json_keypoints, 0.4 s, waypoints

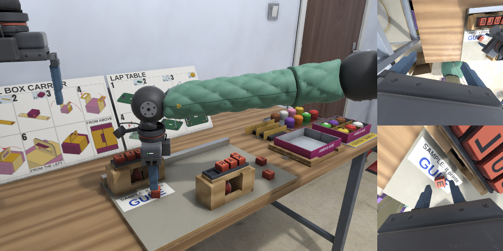R 740 211 841, 0 0 -100, 97 -25 0, 44. L 682 456 1096, 0 0 -100, 0 -100 0, 110. Camera 122 310 1227, 89 -28 -35, -30 -95 -1
{"right": {"points": [740.5, 211.2, 960.8, 709.3, 218.8, 840.8, 771.0, 202.9, 840.7]}, "left": {"points": [681.8, 456.4, 1216.0, 681.5, 391.2, 1096.1, 681.5, 521.2, 1095.9]}}

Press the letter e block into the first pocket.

{"right": {"points": [740.6, 209.4, 934.7, 709.5, 217.7, 814.8, 771.2, 201.9, 814.6]}, "left": {"points": [682.2, 456.3, 1215.8, 681.8, 391.1, 1096.0, 681.8, 521.1, 1095.7]}}
